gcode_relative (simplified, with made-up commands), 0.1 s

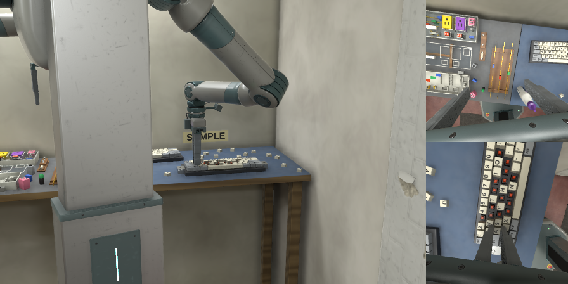R 373 -465 842, 0 0 -100, -97 26 0, 16. L 568 -18 1073, 0 0 -100, 0 -100 0, 128. Base. Camera -1197 267 1334, 87 -44 -24, -45 -89 0

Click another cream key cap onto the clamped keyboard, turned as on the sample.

T1 G91 G1 X-0.3 Y-0.2 Z-0.5 A0.0 B0.0 C0.0 S25.6
